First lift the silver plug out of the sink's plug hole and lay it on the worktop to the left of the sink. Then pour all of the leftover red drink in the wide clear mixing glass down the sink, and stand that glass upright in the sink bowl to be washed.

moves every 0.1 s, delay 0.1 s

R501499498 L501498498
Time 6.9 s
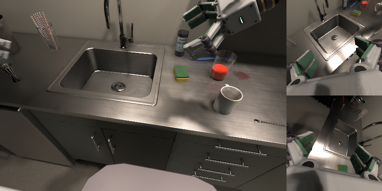C548 R531552345427564523512479597112e622587282 L394563353553565554578488438112e358592247

hold
Le502504505
R501498499 L501498499e504508509
Le504507509
Le503505508
L501500500500500500460
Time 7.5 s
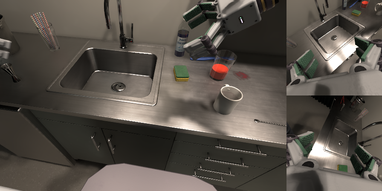C548 R531552345427564523512479597112e622587282 L394563353553565554578488438112e360595249

L504506504500500500460e502504504
L507514511500500500460
L511524519500500500460
L513532525500499501477
L516538529
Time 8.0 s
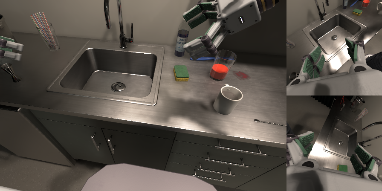C547 R531552345427564523512479597112e622587282 L396570358553565554578488438064e361597251

L517540531
L516540531
L516540531
L516540531500499500500
L517540531
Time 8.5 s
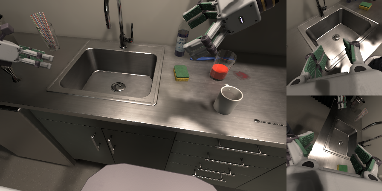C548 R531552345427565523512479597112e622587282 L404591375552566554578488439062e360595253

L518536528500498501500
L518532526499497501500
L518526522499497502500
L517521518499497502500
L518518515498496502500e504495521
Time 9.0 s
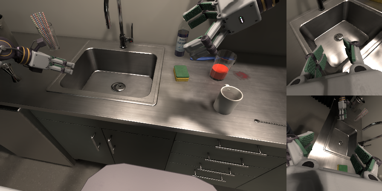C548 R531552345427565523512479597112e622587281 L413609390550568554580488441062e359589263

L519518515498495502500e508501523
L522516515497495503500
L526516516496494504500
L529515516495493504500
L535515516494491505500
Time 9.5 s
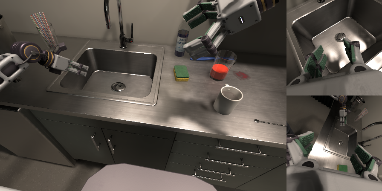C548 R531552345427565523512479597112e622587282 L423620399542573553585488449062e364591274

L539513516493489507500
L545513516491488508500
L547513516490487508500
L547517517491487508500
L544522518492487508500
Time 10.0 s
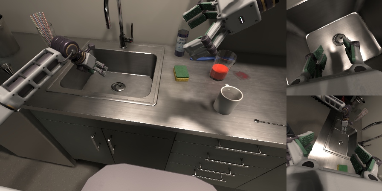C548 R531552345427565523512479597112e622587281 L443628408523585547594492468062e382601294

L538531520493489507500
L530538521494492505500
L520542520496494503500
L513542518
L506535514500498501500
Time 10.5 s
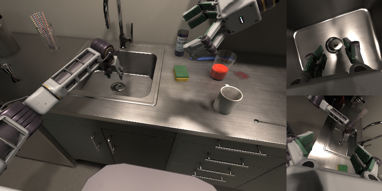C548 R530552345427564523512479597112e621587281 L461646420506592539599500485062e407604310

L502526509
L500514504
hold
hold
hold
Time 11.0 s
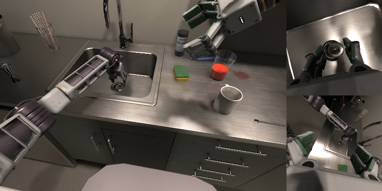C548 R530552344427564523512479597112e621587281 L463657424504592538599501487062e414605312

hold
hold
L499498499
L499497498
hold
hold
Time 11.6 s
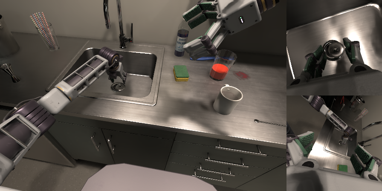C548 R530552345427564523512479597112e621587281 L462657424505592539599500487062e413605312

hold
L500504499
L500510499
L500517499
L500518499
L499517499
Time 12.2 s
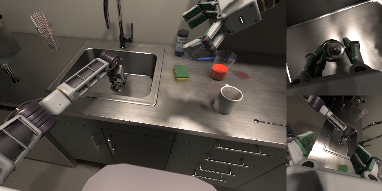C548 R530552345427564523512479597112e621587281 L462663424505592538599500487062e414606311

L500513499
L500507499
hold
hold
L500497498500500500460
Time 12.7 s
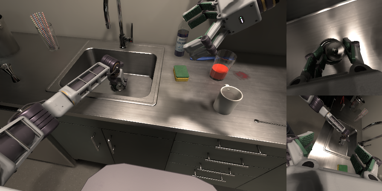C548 R530552345427564523512479597112e621587281 L462668424505592539599500487062e415607311

L500498498500500500460
L500498499500500500460
L500498499500500500460
R500499499 L500499499500500500473
hold
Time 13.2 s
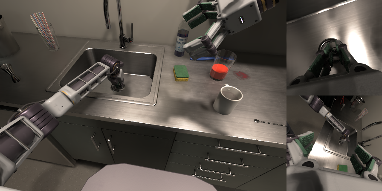C548 R530552345427564523512479597112e621587281 L462668424505592538599500487019e415607311

L500498499
L500492499
L500484498e501499501
L499472494e496498500
L499465489
L498462483
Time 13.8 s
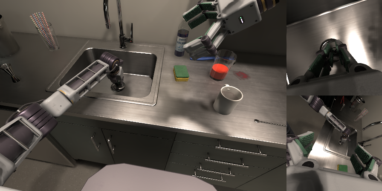C548 R530552345427564523512479597112e621587281 L462662423505592539599500487018e414607310

L497465480
L497473482
L498480488
L500490493
hold
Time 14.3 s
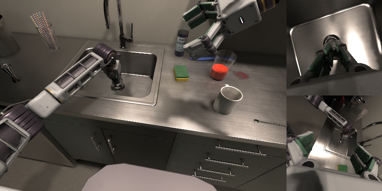C548 R530552345427564523512479597112e622587281 L461647416505592539599500487018e405606308

hold
hold
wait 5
L492493500500499500500
L483488500500498500500
L469480501500495499500
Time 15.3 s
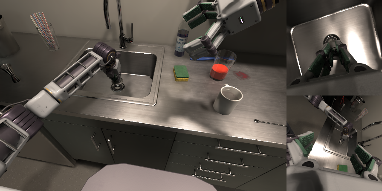C548 R530552345427564523512479597112e621587281 L460646415504592538599501488018e404605308

L459475502500493500500
L451470503500492500500
L450470503500492500500
L449469503500492500500e485489497
L449469503500492501500
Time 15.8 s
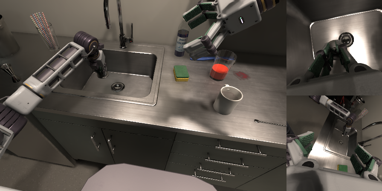C548 R530552345427564523512479597112e622587281 L439634417501592539600500499018e394600305

L449470502500491501500
L449469503500491500500
L448470503500491500500
L448472503500492501500
L446477503500491501500
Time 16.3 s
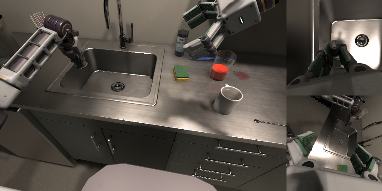C548 R530552345427564523512479597112e622587281 L413619419495592538599500514018e386593303

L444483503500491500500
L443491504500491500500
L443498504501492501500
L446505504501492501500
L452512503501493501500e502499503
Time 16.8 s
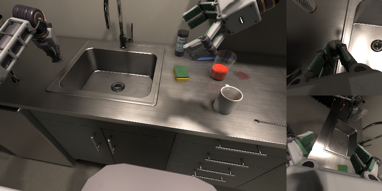C548 R530552345427564523512479597112e622587281 L383613421489592537596500529018e381586302

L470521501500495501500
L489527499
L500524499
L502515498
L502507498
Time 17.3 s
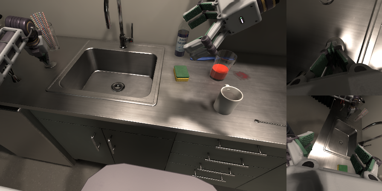C548 R531552345427564523512479597112e622587281 L370624422486592536593500536000e381587301

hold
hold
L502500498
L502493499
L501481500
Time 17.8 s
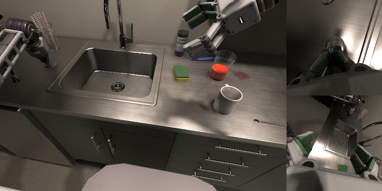C548 R530552345427564523512479597112e622587282 L369624422485592537593500536000e380588301

L500471502500500500540
L499475506500500500540
L498487509500500500540
L499495507500500500540
L500497502500500500526
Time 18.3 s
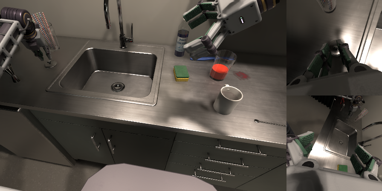C548 R531552345427564523512479597112e622587281 L369615425486592536593500536036e383583305

hold
hold
hold
hold
hold
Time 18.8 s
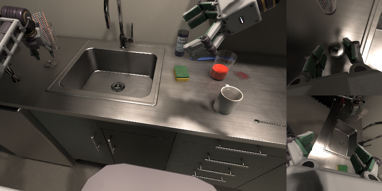C548 R531552345427564523512479597112e622587281 L369615426486592536593500536062e384583306

hold
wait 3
L501504499
L501511499
L501517499
L501518499
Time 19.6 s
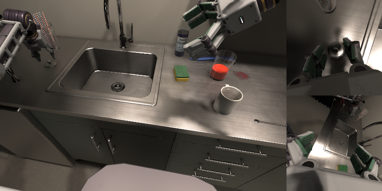C548 R531552345427564523512479597112e622587281 L369618426486592536593500536062e384583306

L501517499
L500514498
L500507498
hold
hold
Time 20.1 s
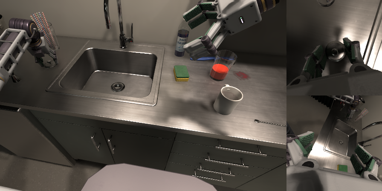C548 R531552345427564523512479597112e622587281 L369626426486592536593500536062e384586305

L501497498501500500460
L501498498501500500460
L500498498500500500460
L500501499499500501460
L501502500500500501473
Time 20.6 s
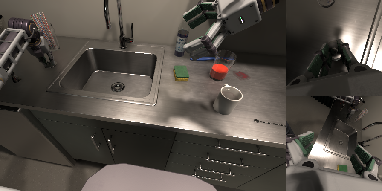C548 R531552345427564523512479597112e622587281 L368625426486592536593500536019e384586305

hold
L500500499500500500500
L500495499
L500489499
L501483499
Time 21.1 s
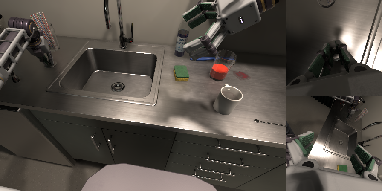C548 R530552345427565523512479597112e622587281 L368625426486592536593500536018e384586305

L502482498
L502487498
hold
hold
hold
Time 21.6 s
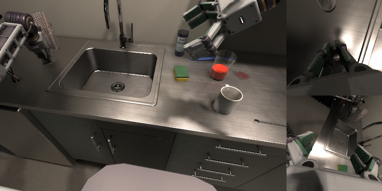C548 R531552345427564523512479597112e622587281 L368620426486592536593500536018e384584305

L502504492
L504509486
L503514486
L502513492e502510497
L502509496
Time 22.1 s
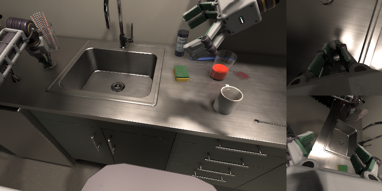C548 R531552345427564523512479597112e622587281 L369625422486592536593500536018e381587301

hold
hold
hold
L502503498499500500527
hold
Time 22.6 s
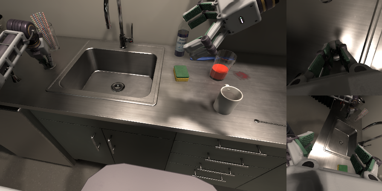C548 R531552345427564523512479597112e622587281 L369625422486592537593500536019e381588301

hold
L501503498
R502499498 L501501498
R508500495500502500500 L501494498
R516502491499504500500 L502483496
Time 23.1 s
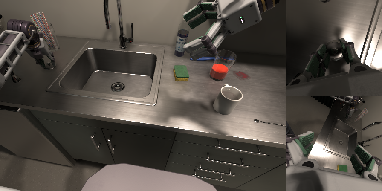C548 R531552345427564523512479597112e622587281 L369625422486592536593500536044e381588301

R529504485498506499500 L507465494501501500500
R539506480497508499500 L514454492501502500540
R546507477496510499500 L528457491502504500540
R549508476496510499500 L542467491502506499540
R550508476496510498500e526501455 L552481491502507499540
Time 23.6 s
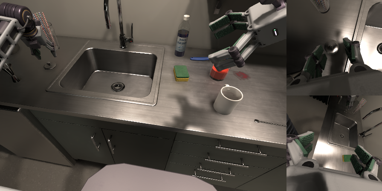C548 R548555336432567530526483595112e633588268 L378609419487591539595500532071e378585300

R549509476495511498500e523499454 L555490492502508499531
R547509477495510498500 L555496493502509499500
R545508479496510498500 L552496493503508499500
R542507480496509498500e513496458 L549495494503507499500
R538506480496508499500e502510472 L545495494502507499500
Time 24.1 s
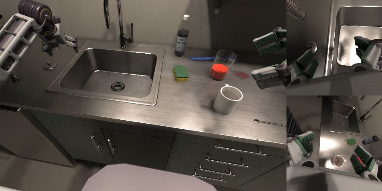C548 R572560325440571538543489590112e645587242 L405604416494590544598497519112e379588300

R537506481497508499500e493523484 L544496494502507499500
R539507481497509499500e491524485 L549496493502508499500
R541508481496509498500e495517480 L554496492503509499500
R533506484496507498500e501503478 L557494492503509499500
R523504488497505499500e504495479 L557494492503509499500e522510512
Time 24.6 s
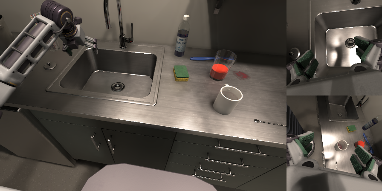C548 R592564316447574542556493583112e644596229 L430603413501587548600496504112e384591303

R512501493e504493486 L558495492503509499500
L556495492503509498500
R499499499500500499500 L557494493503509498500
L557495493503509499500
L557495492503509499500
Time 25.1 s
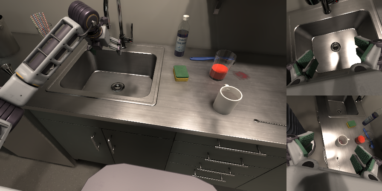C548 R596565314449575542558494581112e644595223 L460601410511585552599494488112e395595309

L557494491503509499500
L556494491503509499500
L556494492503509499500
L556495492503509498500e533503511
L557494492503509498500e534503510
